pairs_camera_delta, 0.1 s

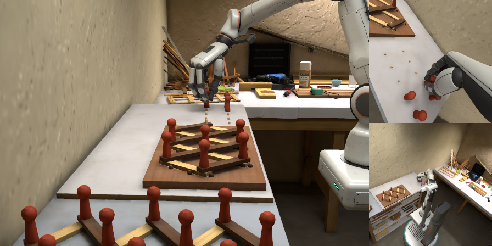R 81 -96 1547, 0 97 25, -89 11 -43, 4, tips 21 53 176, 34 78 178, 9 80 178, -14 58 83, -30 58 75. Base. Camera 363, -1 -97 -25

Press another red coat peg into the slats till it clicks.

position x=-2 y=-9 z=-31 rotation rx=-0.1 ry=+0.0 rz=-0.1 grip=-4 thumb thumb_x=+3 thumb_y=+26 thumb_z=-10 index index_x=-3 index_y=-14 index_z=-6 middle middle_x=-1 middle_y=-12 middle_z=-6 ring ring_x=-1 ring_y=+1 ring_z=-3 little little_x=+0 little_y=+1 little_z=-2 | base forward=+0 left=+0 turn_left=+0.0
